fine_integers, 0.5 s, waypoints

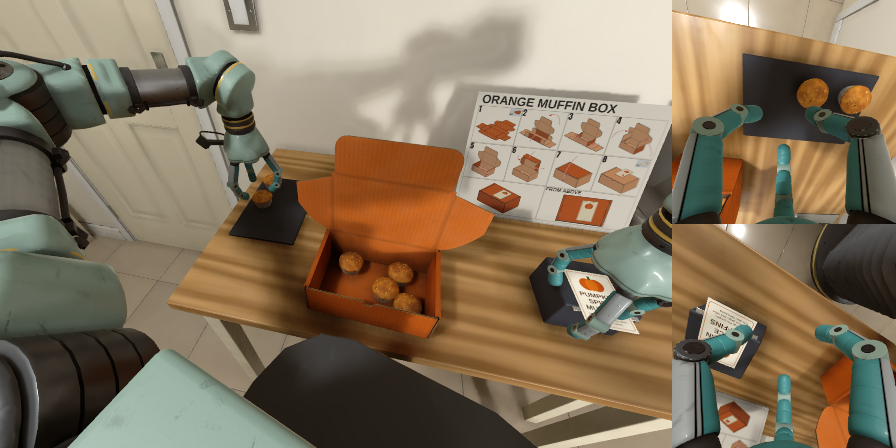R 446 -197 139, 1 0 -100, -26 96 0, 80, tips 0 -48 146, 41 24 147, -41 24 147. L 475 451 112, 3 2 -100, 58 82 4, 57, tips 0 36 147, 32 -18 146, -32 -18 147. Base. Head 28 45. Camera 97 39 517, 62 33 -71, 46 -89 0
44643,-19733,13943,-4171,31007,-15,7965,0,-4806,14641,4111,2399,14695,-4130,2408,14665,47485,45146,11241,9424,29688,506,5665,0,3592,14654,3174,-1798,14633,-3156,-1849,14691,0,0,0,4824,7904

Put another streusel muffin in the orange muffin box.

44626,-19726,13956,-4167,31006,-11,8002,0,-4779,14639,4094,2370,14694,-4163,2428,14667,51731,48742,8636,10201,29712,16,5687,0,3598,14651,3118,-1743,14622,-3147,-1844,14697,16,-2,-2,4817,7904
